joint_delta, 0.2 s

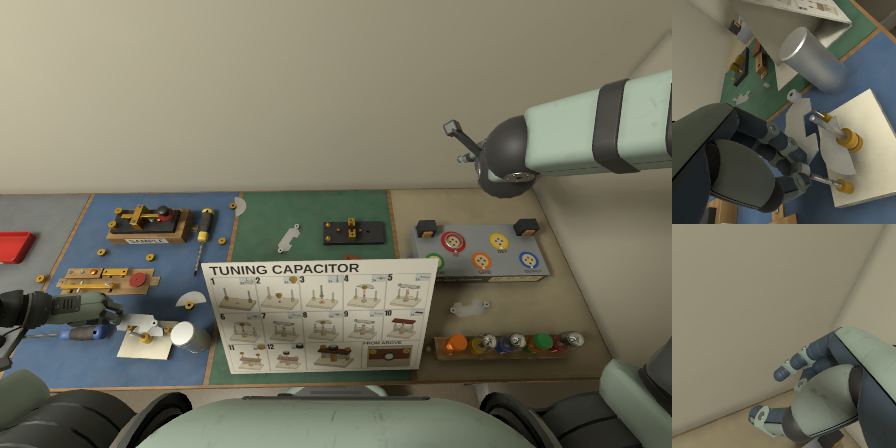R joints 145 22 24 126 51 31 60, 543 -259 332, 53 19 -82, 56 -81 18, 18, tips 13 19 105, 13 60 106, 5 37 62, -8 34 55. L joints 127 63 -38 86 -44 -45 -115, 285 481 96, 4 -6 -100, -34 94 -7, 5, tips 11 -28 104, 20 -46 105, 4 -45 105, -9 -36 47. Torso joints 831. Base. Head 0 58. Camera 123 2 748, 53 0 -85, 0 -100 0

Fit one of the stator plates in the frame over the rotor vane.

R500500500500500500500501t501500500i500500500m500500500r500500500 L489504513495506500500495t501490497i499505498m500505497r500500500 B500500500 E499499
